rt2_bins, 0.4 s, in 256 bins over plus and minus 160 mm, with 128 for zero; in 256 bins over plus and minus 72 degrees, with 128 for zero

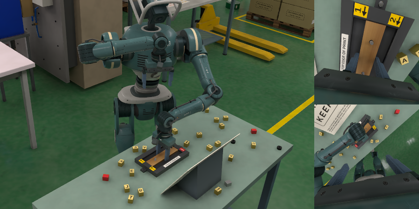R 349 -51 369, 0 0 -100, 0 -100 0, 110. L 436 -30 25, 0 0 -100, -87 -50 0, 44. Base. Camera 1758 -499 1163, -81 26 -52, 27 96 6

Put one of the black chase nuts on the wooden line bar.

0 128 128 128 128 128 128 0 128 128 130 128 128 128 121 128 128 128
